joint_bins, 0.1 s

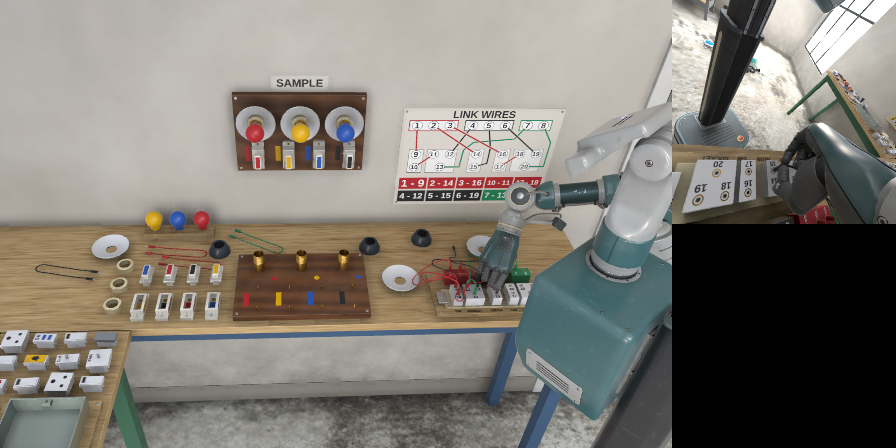R joints 62 76 -83 114 -64 67 92, 340 -211 916, -1 4 -100, -41 91 5, 0, tips 17 38 106, 19 55 108, 7 43 74, -10 40 66, -21 39 59. Torso joints 747. Base. Camera -187 760 1916, 59 -51 -63, -63 -78 3

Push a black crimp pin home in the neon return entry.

128 128 128 128 128 128 128 0 128 130 128 128 127 128 128 128 128 128 128 128 128 128 128 128 128 128 128
